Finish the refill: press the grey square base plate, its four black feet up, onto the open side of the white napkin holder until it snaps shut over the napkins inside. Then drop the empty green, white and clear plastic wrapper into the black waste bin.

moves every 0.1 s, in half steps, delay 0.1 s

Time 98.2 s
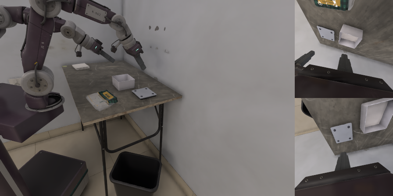C529 R498570449547583529447500585000e410502400 L452568470569563537447508585000e345516426

R498538499e500542500 L498538499e502544501
R498540499e502542501 L498540499e502544501
R498540499e502542501 L498540499e502542501
R498540499e502542501 L496540499e500542500
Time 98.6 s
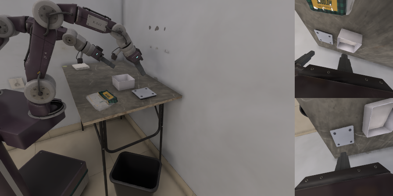C529 R498579449547583529447500585000e410511400 L452577470569563537447508585000e345525426

R498538499e500542500 L496538499e500542500
R497532501e500542500 L498532499e500542500
R497522501e498538499 L498522499e500538500
R498514499e500524500 L497514501e502526501
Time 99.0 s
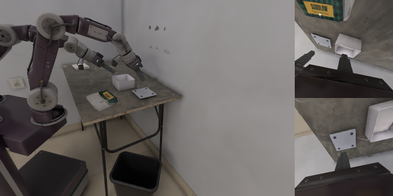C529 R498587449547583529447500585000e410519400 L452584470569563537448508585000e344534426

hold
L498502499
hold
hold
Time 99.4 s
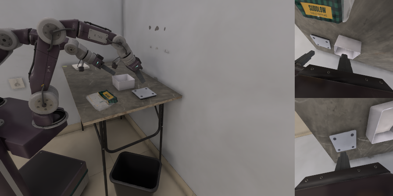C529 R498588449547583529447500585000e410520400 L452586470569563537447508585000e344535426

hold
R506516511
R513534520
R516546526
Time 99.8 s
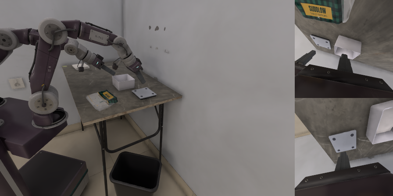C529 R500591451547583529447500585000e413522401 L452586470569563537447508585000e345535426

R515550523501500498500
R509546514
R503538508
R499528502
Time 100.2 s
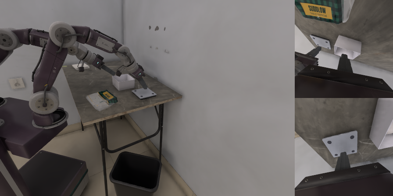C529 R502602455547583529447500585000e417524405 L452586470569563537448508585000e345535426

R497516501
R498508499
hold
hold
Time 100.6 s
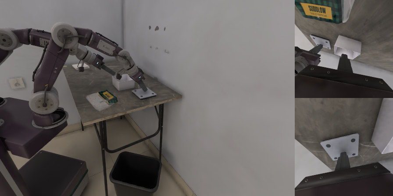C529 R502604455548583529447500585000e418524405 L452586470569563537447508585000e345535426

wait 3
R496496499
hold
R496496499
hold
hold
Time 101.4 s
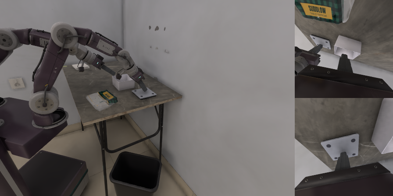C529 R502604455548583529447500585000e418524405 L452586470569563537447508585000e345535426

R499504502
R499510502
R498510499
R496506499
R488504493
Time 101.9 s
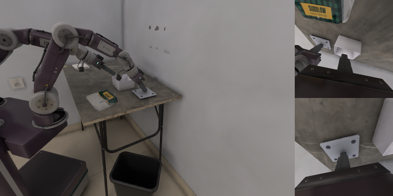C529 R502606455548583530447500585000e418524405 L452586470569563537447508585000e345535426

R475504486
R461504478
R453504473
R450504469
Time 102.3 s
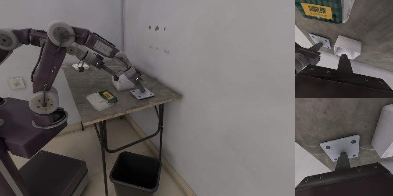C529 R497606452548582530447500585000e412522402 L452586470569563537447508585000e345535426

R450504469
R451504472
R456504476
R465504480
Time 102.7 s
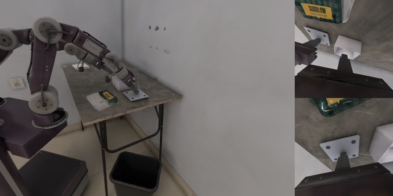C529 R488606446549582530447500585000e406519398 L452586470569563537447508585000e345535426

R474502485 L501498498
R484486492 L505498487
R491464494 L512496475
R496440483503500499500 L517494464
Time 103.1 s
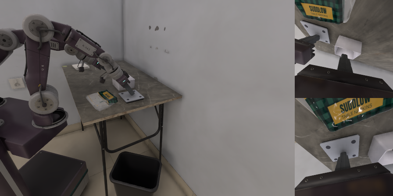C529 R483604443548583530447500585000e400518395 L453586468569563537447508585000e346535425

R497430464507502498500 L519494458
R498438439510502497500 L520496456
R497452421510500496500 L521496459500502500500
R496464423510500496500 L518494464
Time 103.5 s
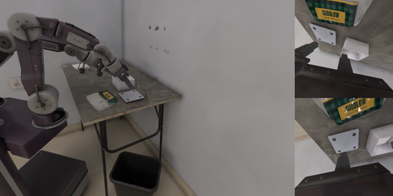C529 R483591434549580534448496585000e390517389 L457585460569563537447508585000e349537422

R498472435508500497500 L514496471
R499480448505502498500 L511496478
R499486463503502497500 L507498483
R499492480 L504498491500500500500
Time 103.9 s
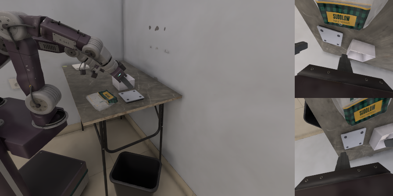C529 R482585421552576539448492585000e385517389 L461584454569563536448508585000e351539419

hold
hold
R498500499 L497500501
hold
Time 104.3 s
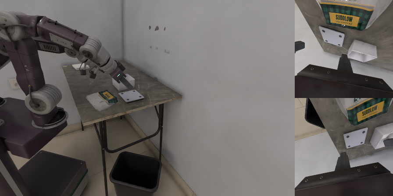C529 R483585419552576539448492585000e385517389 L461584453569563536448508585000e351539419

R499502502 L499502502
R510514508 L510514508
R522530515 L524530516
R534544522499500502500 L537544521
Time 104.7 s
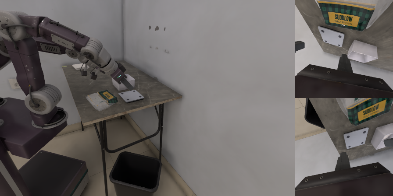C529 R485588421552576539448492585000e389517389 L463588455569563536448508585000e354542420

R539552526 L542552523
R534556524 L535556520501500498500
R523554518 L526556515
R511548511 L514548508
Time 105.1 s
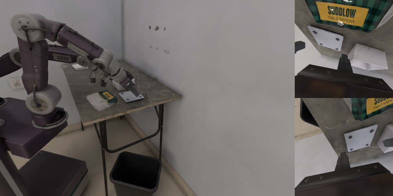C529 R492600426551577538448492585000e401518391 L471600459568563536448508585000e362554423

R505538504 L507538503
R499528502 L502528501
R497518501 L498518499
L496508499
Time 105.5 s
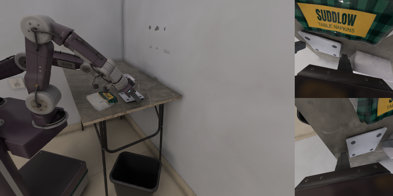C529 R493607426551577538448492585000e406519392 L472606459569563537448508585000e363557423

R498500499 L498502499
hold
hold
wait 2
L496496499
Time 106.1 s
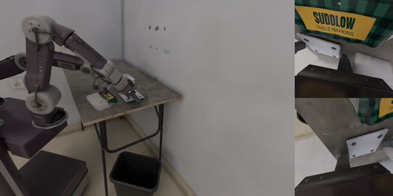C529 R493607426551577538448492585000e406519392 L472607459569563536448508585000e363557423

L496496500
hold
hold
hold
R495500507 L500500494
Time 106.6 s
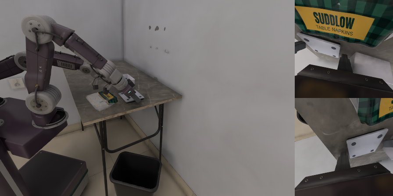C529 R493607426551577538448492585000e406519392 L472607459569563536448508585000e363556423

R491500512 L504502489
R490500513 L504502489
R493498512 L504500491
R494498509 L503498493
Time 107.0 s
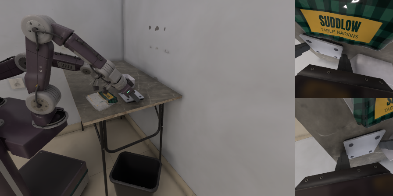C529 R492608428552577538448492585000e405519392 L473607457569563536448508585000e363558422

R493494508 L503496493
R493480508 L501480492
R494460510502498501500 L500458494
R492438516 L497434501
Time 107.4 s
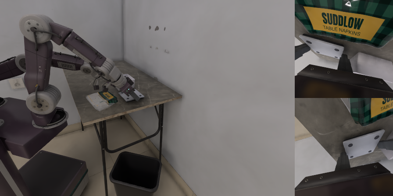C529 R492603429552576538449493586000e402518392 L473604458568563538447507585000e364558422

R485424528 L493420512
R474426550 L483424536
R465440572 L473440558
R458464589 L466464575
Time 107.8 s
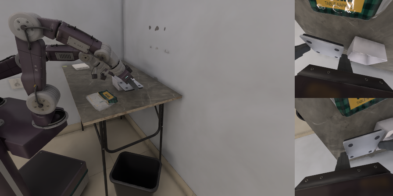C529 R489591435552576538448493585000e396517391 L470590464568563538447507585000e363556424

R455484596 L465482583
R457496599 L464494585
R457500597 L464498580
R460500585 L468498569
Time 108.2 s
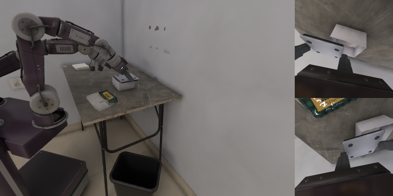C529 R480588456552577537449494586000e396517393 L462587485568563537448507585000e356551435

R466500570 L473500556
R473504552 L483506538
R481508538 L489510522
R487508521 L495508507
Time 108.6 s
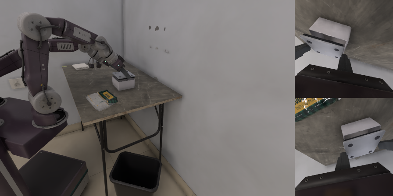C529 R475589466552577537449494586000e398518397 L457589495568563537448507585000e354552440

R492506510 L500504496
R493504506 L501502492
hold
R493500506 L504500491
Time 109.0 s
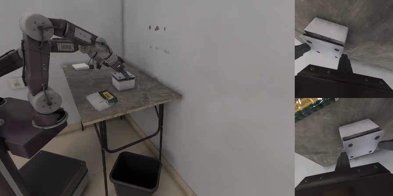C529 R475590467552577537448493585000e398518397 L457590496568563537447507585000e354551441

R494500504 L504500491
hold
L502498490
hold
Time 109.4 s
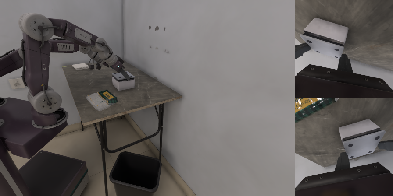C529 R475591467552577538448493585000e398518397 L457590496568563537447507585000e354551441

hold
R496498505 L503500488
R497502503 L503502486
R497504503503498499500 L503504486
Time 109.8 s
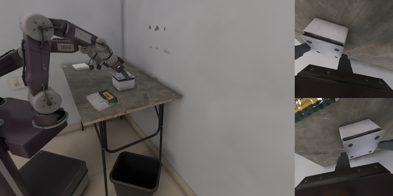C529 R475591467552577538448493585000e398518397 L457591496568563538447507585000e354551440

R495504502 L504506489
R494504504 L504506491
R495504507 L502504490
R495502507 L502502490
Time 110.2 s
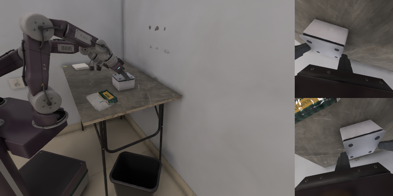C529 R475593467552576538448494585000e398518397 L457592496568563538447507585000e354551440

hold
hold
hold
R498496499 L495496502
R500496494 L484490513
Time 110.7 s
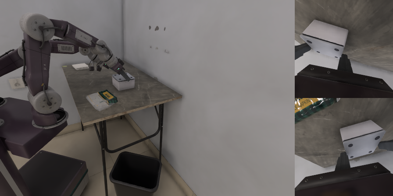C529 R475593467552576538448493585000e398518398 L457593496568563537447507585000e353551440

R502490490 L470472522
R504484491 L455454521
R500474496 L437446512499498502500
R494470504 L420448501500496504500
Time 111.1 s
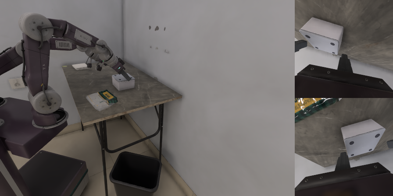C529 R476591465552576539448492585000e397518396 L450586500569563537448508585000e347543441

R486476518498498499500 L410462484500496506500
R481488531496494499500 L404476471499496508500
R477498536497490497500 L404482464499496508500
R477500536497488497500 L403484462499496508500
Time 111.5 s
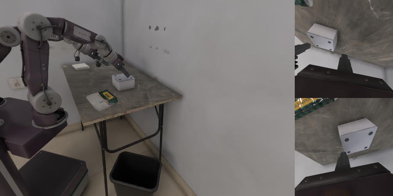C529 R474587469551577539446494584000e397518397 L434579497566565538446506584000e335531435

R478498534497488497500 L403486462498496510500
R479498532497488497500 L403486462498496510500
R480500529496490499500 L407488463499496508500
R482500525496490499500 L412488467499496508500
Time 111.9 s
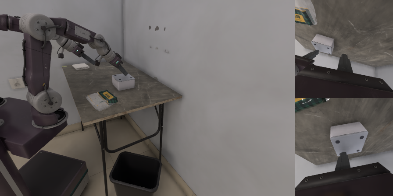C529 R469588477550577541438498579000e399518400 L411576487561568540443503582000e316520423

R486500520499492497500 L423488472499498508500
R489504517499494497500 L435490474499498508500
R493506512 L448494479
R495508507 L463496485499498504500
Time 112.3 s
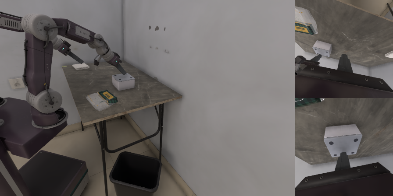C529 R466588481549577542434500575000e399519402 L396573481558571541441501581000e305517416

L480498492
L491498496
hold
hold
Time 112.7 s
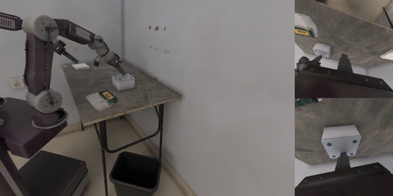C529 R466589482549577542434500575000e399519402 L393573480556572541441501581000e303517414

R498504499
R498508499
R500510500
R500510500
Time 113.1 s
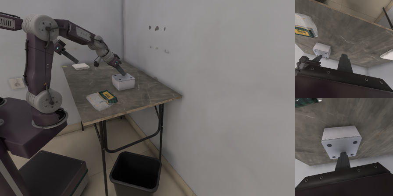C529 R466591482549577542434500575000e399519403 L393573480556572541441500581000e303517414

R500512500
R500514500
R500518500
R502522501
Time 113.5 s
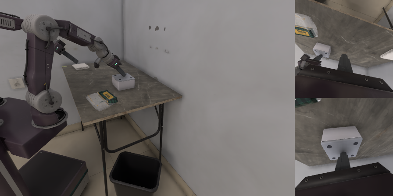C529 R466592482549576543434500575000e400519403 L392573480556572541441500581000e303517414

R502524501
hold
hold
hold
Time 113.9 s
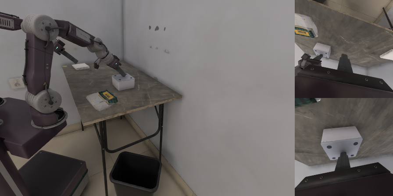C529 R466592482550575544434500575000e400519403 L392573479557572541441500581000e303517414

R503512499
R501498498
R500484500 L503500503
R500468500
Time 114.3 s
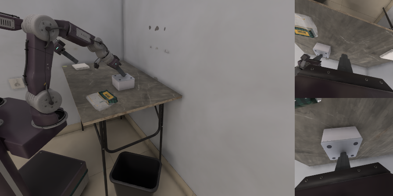C529 R466592482549576542434500575000e399519403 L393573480556572541441500581000e303517414

R498462499
R498466499
R498478499
hold
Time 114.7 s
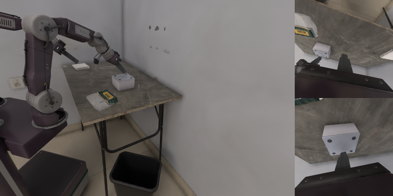C529 R466585482549577542434500575000e399519401 L393573480556572541441500581000e303517414

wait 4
R500500500
hold
hold
hold
R493498484500508500540
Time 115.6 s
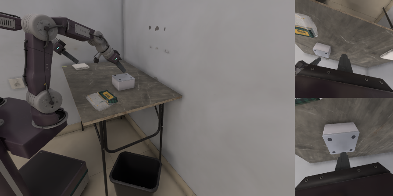C529 R466585482549577542434500575000e399519401 L393573480556572541441500581000e303517414

R489498468500516500540
R485498451500524500540
R480498441500530500540
R476500435500536500540
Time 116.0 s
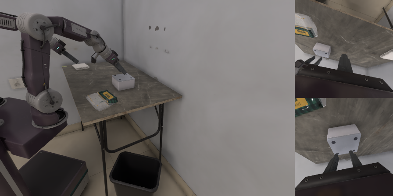C529 R464584474554577536445500583057e395518396 L393573480556572541441501581000e303517414

R475500432500538500522
R473502431498536499500
R472504431497536501500
R470506434499538502500
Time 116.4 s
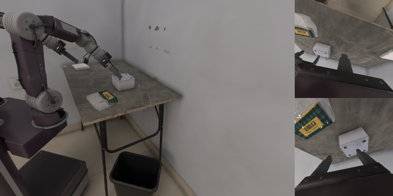C529 R459585460561576521468500595094e391517389 L393573480556572541441501581000e303517414

R467508435499538502500
R466508435498538499500
R465510437497536501500
R465514441499536502500
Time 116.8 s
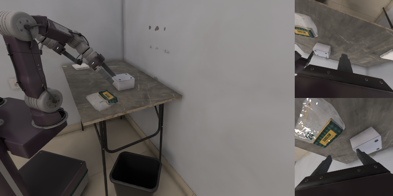C529 R452586446565576504495499600094e389517385 L393573480556572541441500581000e303517414

R466514446499534502500
R468514451497526501500
R472512457497520501500
R477512465499512502500
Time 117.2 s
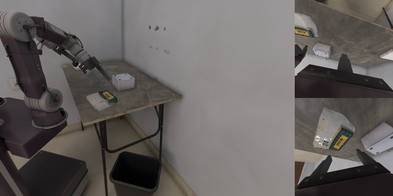C529 R446589435564576490516500599094e389517383 L393573480556572541441500581000e303517414

R480510475499506502500
R488506487
R495502496
hold
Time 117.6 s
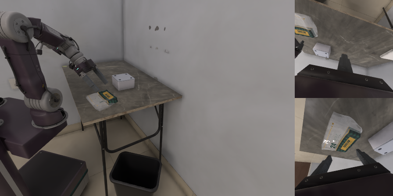C529 R443591430563576487520500598094e389518381 L393573480556572541441500581000e303517414

hold
R501518496500502500500
R505540493500504500500
R505554493500504500500
